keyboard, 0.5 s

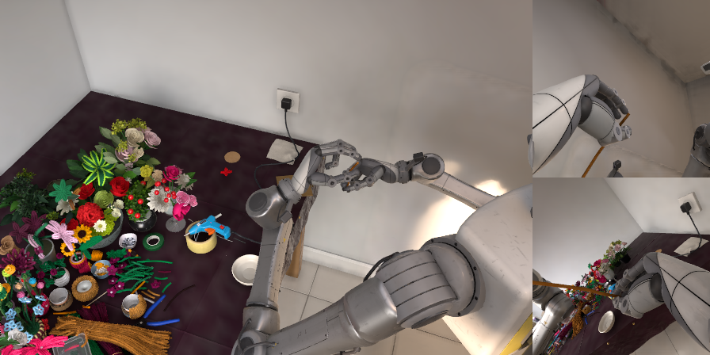R 230 964 924, -76 21 -62, -63 1 78, 0, tips 18 44 133, 25 58 135, 7 58 134, -11 47 60. L 205 768 807, 100 0 1, 1 84 -54, 21, tips 16 -32 134, 26 -70 135, 7 -70 135, -11 -43 71. Camera 1176, 0 71 71, 100 0 0

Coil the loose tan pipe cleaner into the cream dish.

L> x9 thumb 1 -1 1 index 0 3 1 middle 0 4 1 ring 0 0 1
